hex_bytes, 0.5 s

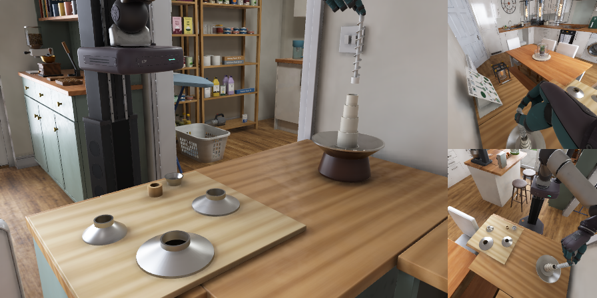R 346 -53 981, 62 77 -14, -22 0 -98, 1, tips 15 36 124, 16 59 126, 7 45 64, -10 43 57, -22 41 52. Camera 393, 0 31 95, 100 0 0

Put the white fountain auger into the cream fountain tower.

7208088D2800800800FF0800800800800800800800800800800800800800800800
